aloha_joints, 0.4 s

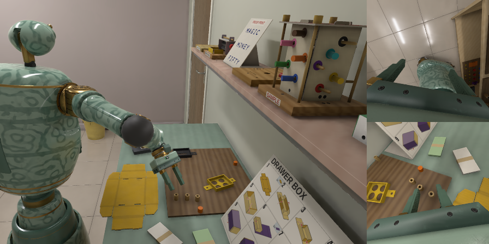R joints 95 114 -123 133 78 -122 6, 148 -590 875, -29 -65 -71, -91 41 0, 41. L joints 7 -3 -9 111 51 -142 63, 371 179 725, 0 0 -100, 0 -100 0, 110. Torso joints 297. Base. Camera -586 -897 1482, 85 34 -40, 38 -92 4
[0.119, -0.061, -0.159, 1.941, 0.892, -2.470, 1.095, 1.00, 1.652, 1.985, -2.154, 2.319, 1.359, -2.128, 0.109, 0.38, 0.297, 0.000, 0.000, 0.000]

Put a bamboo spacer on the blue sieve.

[0.118, -0.061, -0.159, 1.942, 0.892, -2.470, 1.095, 1.00, 1.655, 1.973, -2.196, 2.291, 1.320, -2.081, 0.111, 0.38, 0.297, 0.000, 0.000, 0.000]
